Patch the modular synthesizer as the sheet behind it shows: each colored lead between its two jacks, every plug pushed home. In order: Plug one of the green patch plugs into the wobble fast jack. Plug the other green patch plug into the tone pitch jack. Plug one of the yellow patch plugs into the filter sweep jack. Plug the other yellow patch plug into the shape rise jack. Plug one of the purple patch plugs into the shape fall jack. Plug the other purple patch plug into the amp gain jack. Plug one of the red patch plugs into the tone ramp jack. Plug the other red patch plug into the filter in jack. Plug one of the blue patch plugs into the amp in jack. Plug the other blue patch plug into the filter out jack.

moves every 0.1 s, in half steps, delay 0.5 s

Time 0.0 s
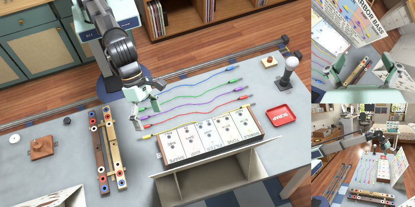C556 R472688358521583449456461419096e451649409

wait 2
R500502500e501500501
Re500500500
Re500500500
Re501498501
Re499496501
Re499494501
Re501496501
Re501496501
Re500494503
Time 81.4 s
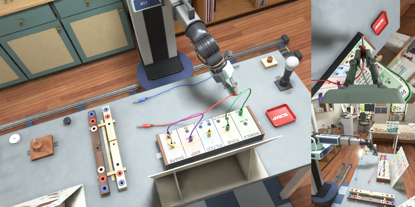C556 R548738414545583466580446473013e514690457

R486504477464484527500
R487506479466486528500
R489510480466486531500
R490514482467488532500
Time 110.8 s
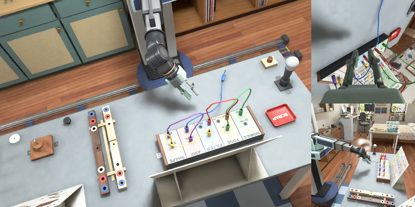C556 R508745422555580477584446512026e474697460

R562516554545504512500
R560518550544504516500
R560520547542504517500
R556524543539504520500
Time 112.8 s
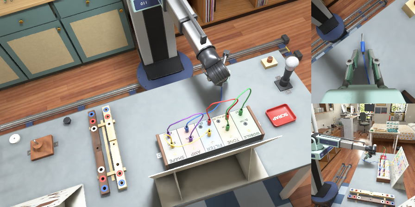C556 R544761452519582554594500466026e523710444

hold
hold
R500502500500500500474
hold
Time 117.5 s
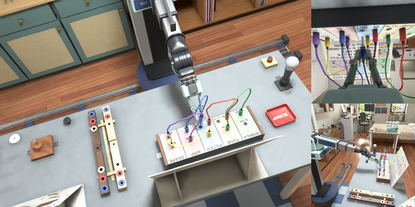C556 R513744392522557421596500527013e494707461

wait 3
R500512500
R500524500
R500530500
R500532500
R499538501
R499548501
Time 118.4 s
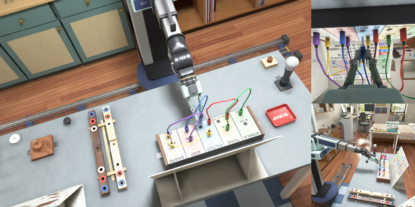C556 R512744392522557421596500527013e494707461

R499552499
R499554499
R499546499
hold
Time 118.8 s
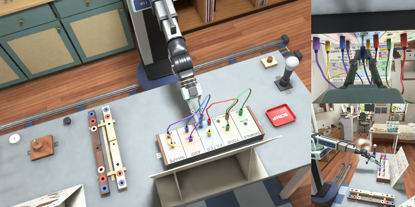C556 R512748392522557421596500527013e494711461

R499514499
R499504499
R499502499
hold
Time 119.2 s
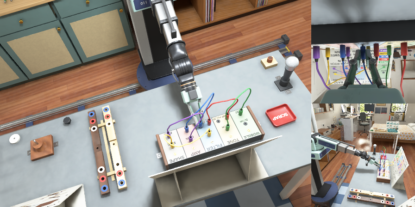C556 R512755392523555420596500527013e494718461

hold
hold
R500500500500500500500
hold
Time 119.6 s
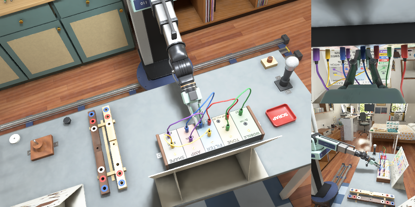C556 R512755392523555420596500527013e494718461

hold
hold
R500500500500500500510
R500500500500500500509
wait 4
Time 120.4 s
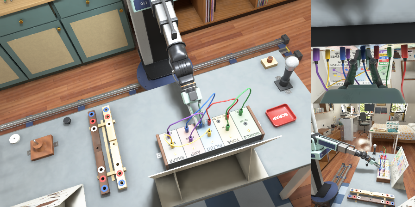C556 R512755392523556420596500527013e494717461

R490484532506500503500
R481464563510500504540
R475444586517500506540
R475434586521500507540
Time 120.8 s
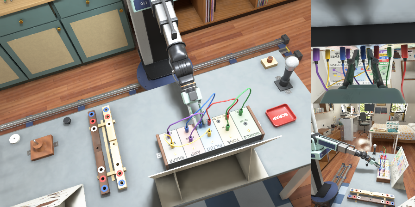C556 R512755392523556420596500527022e494717461

R477428579527500507540
R478422575530500507540
R481416569531500509525
R483416562528500509500
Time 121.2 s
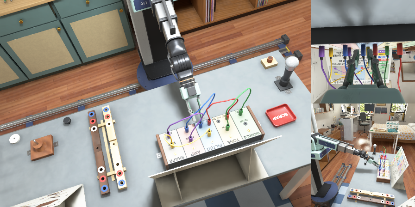C556 R511752399522559423596500527024e493714465

R487430547520500506500
R491452528511500503500
R496476513
hold
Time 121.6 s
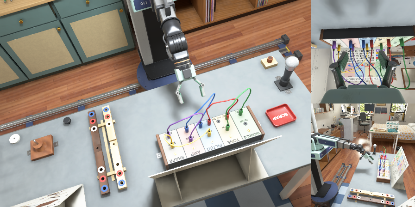C556 R506739413519572433596500527091e490698474

hold
R500500500
hold
hold
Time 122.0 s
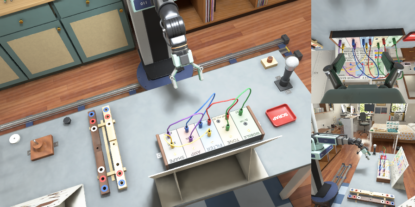C556 R504727421516579441596500527096e490683478

hold
hold
hold
hold
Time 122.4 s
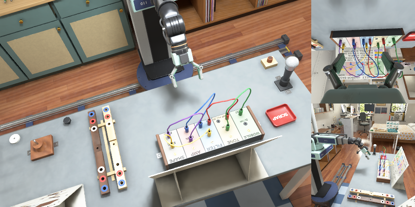C556 R504727421516580442596500527096e489682478

hold
hold
hold
hold
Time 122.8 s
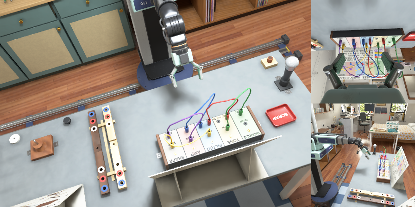C556 R504727421516580442596500527096e489682478

done
